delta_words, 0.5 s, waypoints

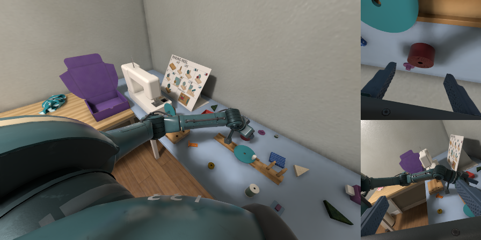R 394 183 64, -69 7 72, 71 27 65, 110. L 325 459 412, 60 72 33, -50 2 86, 78. Base. Head 32 43. Camera 537, 0 68 73, 100 0 0

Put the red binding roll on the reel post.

R right 0 L right 43 down 62 away 23 tipaway 1 B500500500
